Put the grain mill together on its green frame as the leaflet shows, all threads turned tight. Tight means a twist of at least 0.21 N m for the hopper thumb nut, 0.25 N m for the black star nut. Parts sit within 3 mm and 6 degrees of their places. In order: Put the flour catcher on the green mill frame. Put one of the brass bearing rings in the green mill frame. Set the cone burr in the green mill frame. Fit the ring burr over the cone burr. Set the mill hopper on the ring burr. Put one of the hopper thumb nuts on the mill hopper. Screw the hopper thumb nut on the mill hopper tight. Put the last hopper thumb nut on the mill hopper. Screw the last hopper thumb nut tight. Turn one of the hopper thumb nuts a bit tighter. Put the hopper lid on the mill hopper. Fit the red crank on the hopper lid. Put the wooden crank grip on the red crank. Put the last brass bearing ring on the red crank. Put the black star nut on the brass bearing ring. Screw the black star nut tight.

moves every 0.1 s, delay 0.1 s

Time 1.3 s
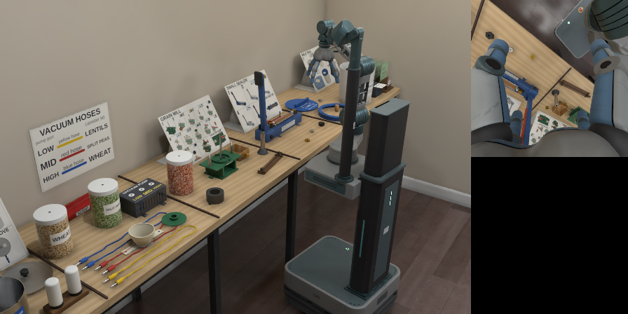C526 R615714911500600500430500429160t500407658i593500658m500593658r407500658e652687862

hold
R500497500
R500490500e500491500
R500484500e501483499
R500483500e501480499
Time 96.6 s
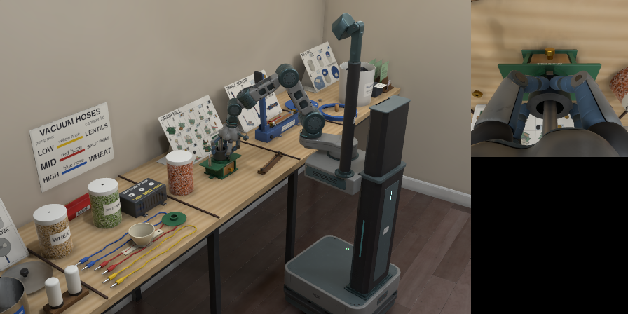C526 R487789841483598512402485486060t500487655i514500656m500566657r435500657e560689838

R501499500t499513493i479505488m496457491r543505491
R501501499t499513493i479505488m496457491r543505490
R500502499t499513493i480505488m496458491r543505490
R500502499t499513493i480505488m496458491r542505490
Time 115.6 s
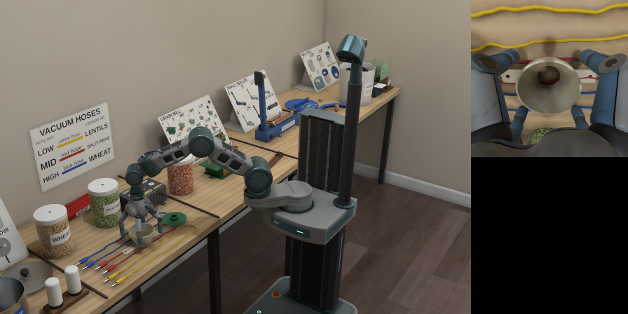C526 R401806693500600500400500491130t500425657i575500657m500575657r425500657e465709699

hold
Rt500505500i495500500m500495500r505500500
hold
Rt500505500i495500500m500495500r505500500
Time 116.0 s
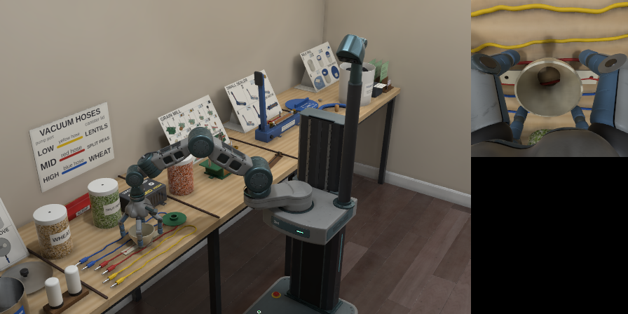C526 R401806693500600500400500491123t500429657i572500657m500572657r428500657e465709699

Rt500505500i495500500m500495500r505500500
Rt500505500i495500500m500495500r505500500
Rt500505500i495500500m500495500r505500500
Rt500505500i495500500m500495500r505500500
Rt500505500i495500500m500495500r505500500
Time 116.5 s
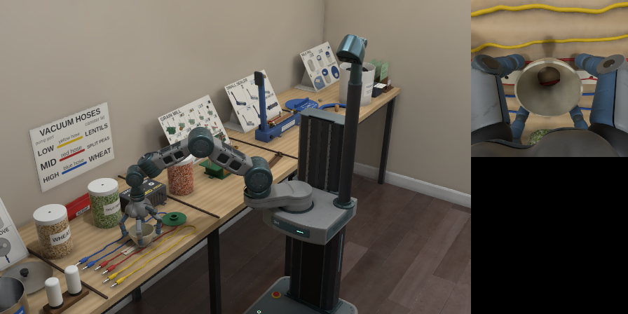C526 R401806693500600500400500491110t500436657i565500657m500565657r435500657e465709699

Rt500505500i495500500m500495500r505500500
Rt500505500i495500500m500495500r505500500
Rt500501500i495500500m500495500r505500500
Rt500499500i495500500m500495500r499500500
Ri495500500m500500501r499500500
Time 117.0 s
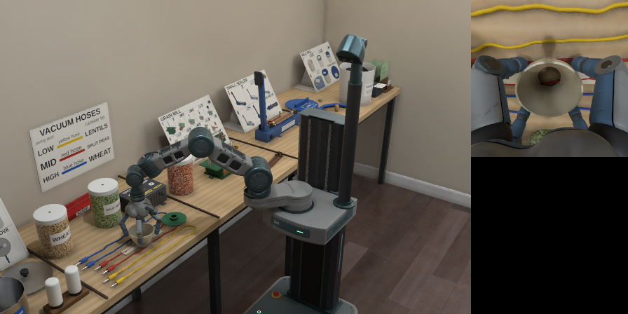C526 R401806693500600500400500491102t500439657i558500658m500560658r438500657e465709699

Rt500507500i492500500m500492500r509500500
Rt500514499i482500498m500482498r520500498
Rt500518498i475500496m500473496r528500496
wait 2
R500493500
R500487500
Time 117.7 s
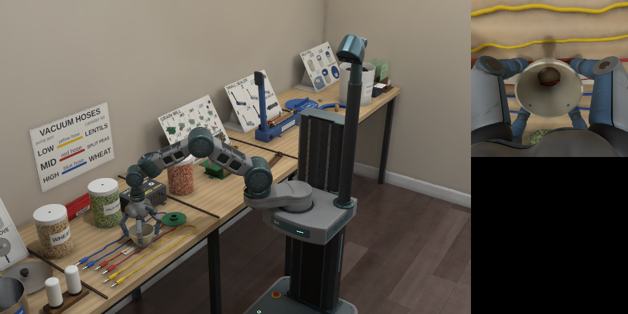C526 R401805693500600500400500491097t500442657i557500658m500558658r441500658e466708699

R500480500
R500477500
R500476500
R500478500
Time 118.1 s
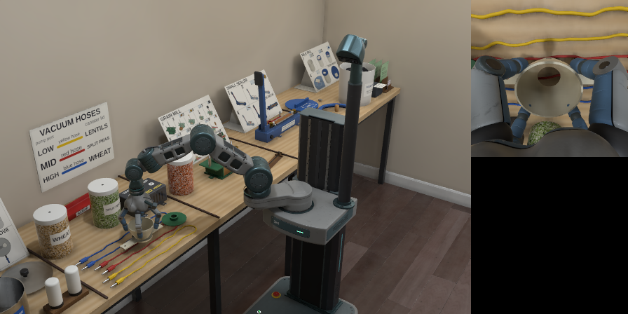C526 R401797693500600500400500491097t500442657i557500658m500558658r441500658e468705700

R501487500
R500495500
hold
hold
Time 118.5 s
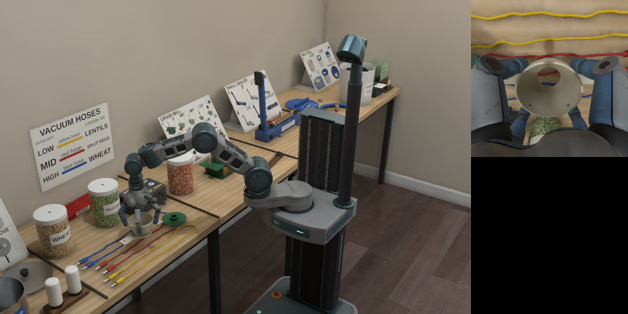C526 R401793693500600500400500491097t500442657i557500658m500558658r441500658e469704700

hold
R501488500
R502478502
R509471513
R516470527
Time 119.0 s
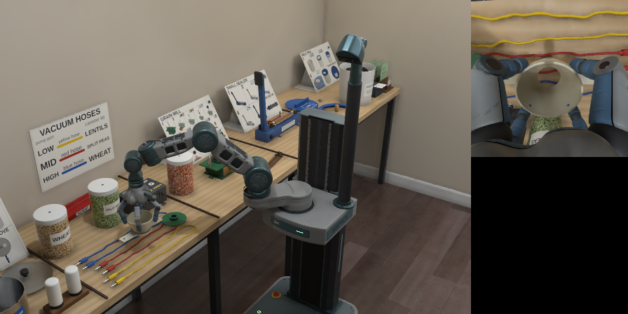C526 R402788694500600500400500491097t500442657i557500658m500558658r441500658e472701701

R524469539500500500500
R528468545500499500500
R531468547
R531468548
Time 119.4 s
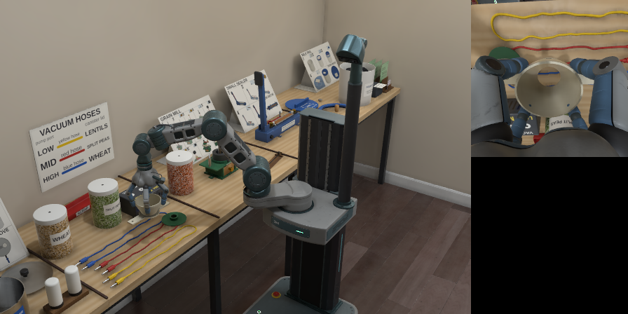C526 R412775711499600500401499490097t500442657i557500658m500558658r441500658e484690709

R531469548
R530469548m501475496r525501496
R530469548500499499500m501475496r525501496
R530468548m501475496r525501496
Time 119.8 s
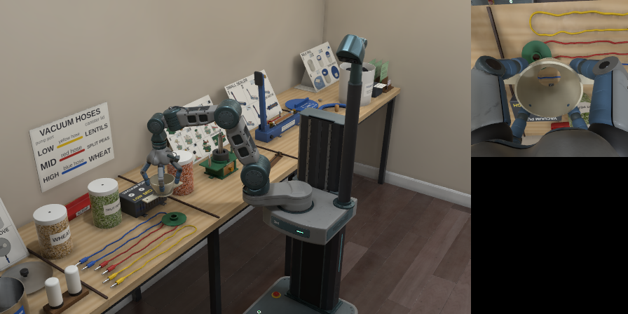C526 R425762731499600500401499490097t500442657i557500658m500558658r441500658e496684717

R530468548m501475496r525501496e523493520
R530468548m501475496r525501496
R530469549m501475496r525501496
R530470548m501475496r525501496
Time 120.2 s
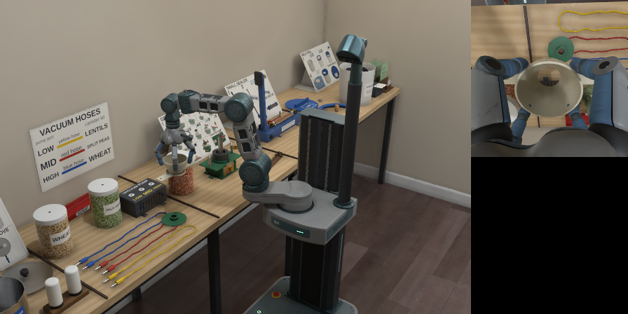C526 R437748751500600500401500489097t500442657i557500658m500558658r441500658e505682725

R530474550500499500500i475501495m501475495r525501496
R529479553i475501495m501475495r525501496
R528487556i476501496m502475496r525501496e508501530
R527493557i476501496m502475496r526501496e512501540
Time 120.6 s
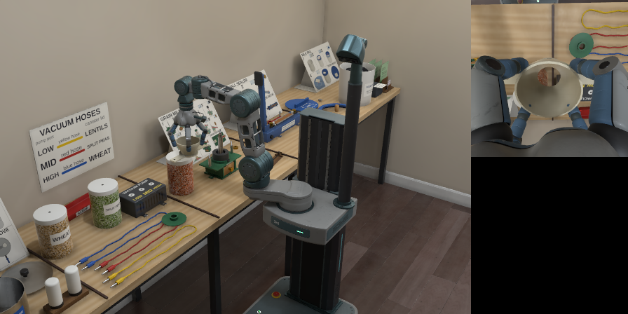C526 R450739773500600500401500488097t500442657i556500658m500558658r441500658e510682735

R527497559500500500500i476501496m502475496r526501496e516502546
R527499560i476501496m502475496r525501496e514503543
R526500559i476501496m502475496r525501496
R525499557i476501496m502475496r525501496
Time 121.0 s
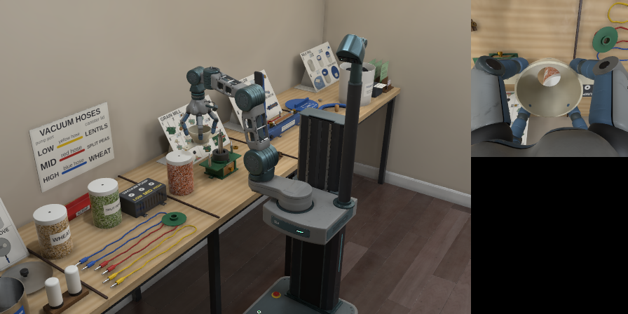C526 R461738798500600500401500487097t500442657i556500658m500558658r441500658e515683753

R525499559i476501496m502475496r525501496
R526499560i476501496m502475496r525501496
R526499559500499501500i476501496m502475496r525501496
R525500557i476501496m502475496r525501496
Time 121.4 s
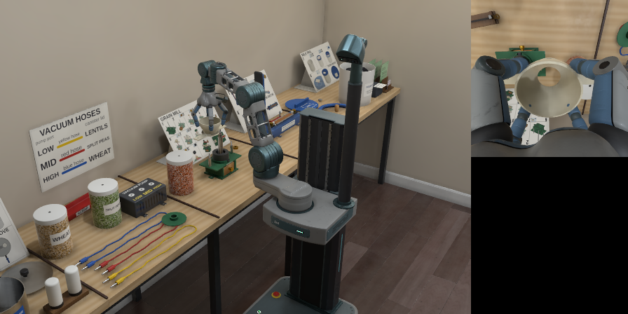C526 R472738823500600499401500487097t500442657i556500658m500558658r441500658e514687769

R523502553i476501496m502475496r525501496
R519506546i476501496m502475496r525501496
R509513530i476501496m502475496r525501496
R500518515i476501496m502475496r525501496
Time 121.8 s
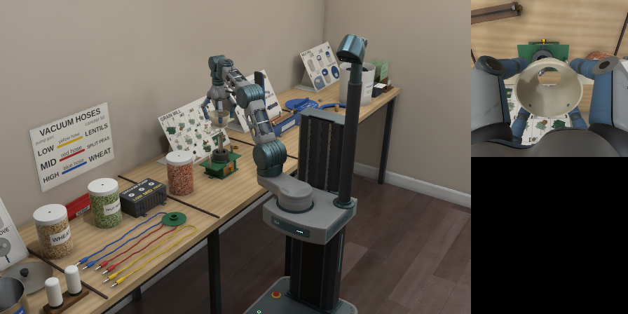C526 R480740844499600499401499487097t500442657i556500658m500558658r441500658e515695784

R497512505i476501496m502475496r525501496
Ri476501496m502475496r525501496
Ri476501496m502475496r525501496
R500499499i476501496m502475496r525501496
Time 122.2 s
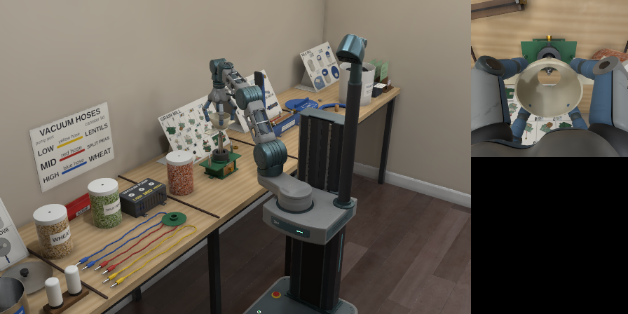C526 R480744846499600500401499487097t500442657i556500658m500558658r441500658e514696785

Ri476501496m502475496r525501496
Ri476501496m502475496r525501496
R500501500i476501496m502475496r525501496
R500512499i476501496m502475496r525501496
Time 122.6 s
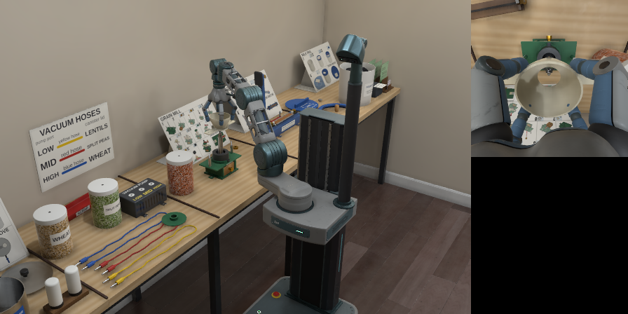C526 R480744846499600500401499487097t500442657i556500658m500558658r441500658e514696785

R499524499500501499500i476501496m502475496r525501496e504496496
R500532499i476501496m502475496r526501496e502497496
R501535500i476501496m502475496r525501496
R500534499i476501496m503475496r525501496
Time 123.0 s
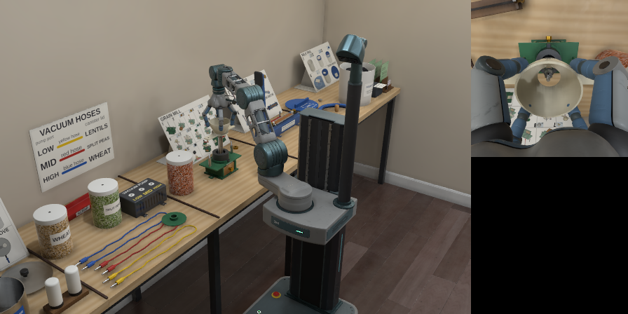C526 R480755846500600500401500488097t500442657i556500658m500558658r441500658e515695783

R500532499i476501496m503475496r525501496
R501526500i476501496m503475496r525501496
R500519500i476501496m503475496r526501496
R499509500i476501496m503475496r525501496
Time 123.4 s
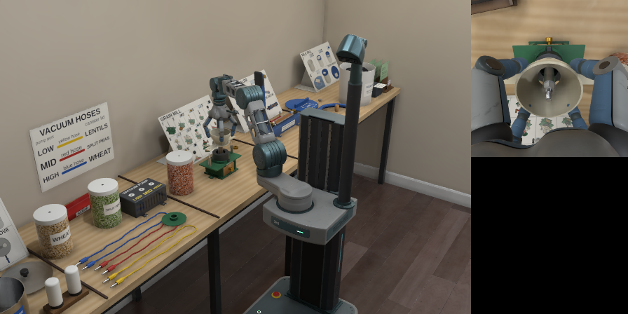C526 R480768846500600500401500487097t500442657i556500658m500558658r441500658e514695783

R500503499i476501496m503475496r525501496
Ri476501496m503475496r525502496
Ri476502496m503475496r525502496
Ri476502496m503475496r525502496
